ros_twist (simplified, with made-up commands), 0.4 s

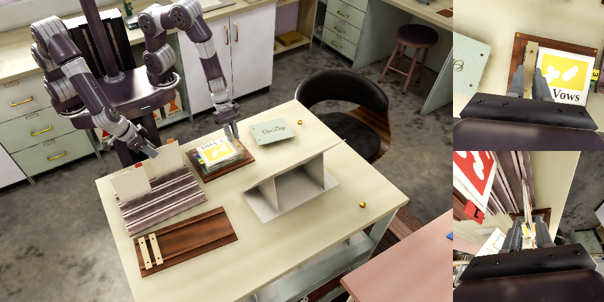R 400 31 166, 2 45 -89, -100 -6 -5, 28. L 387 354 73, 48 4 -88, 7 -100 0, 19. Base. Camera 1259 -17 1011, -64 25 -73, 41 91 -6

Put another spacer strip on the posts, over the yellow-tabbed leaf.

right_twist: {linear: {x: 0.000, y: 0.000, z: -0.026}, angular: {x: 0.00, y: 0.00, z: 0.00}}
right_gripper: {position: 0.028}
left_twist: {linear: {x: -0.001, y: -0.001, z: -0.017}, angular: {x: 0.00, y: 0.00, z: 0.00}}
left_gripper: {position: 0.000}
cmd_vel: {linear: {x: 0.000, y: 0.000}, angular: {z: 0.000}}
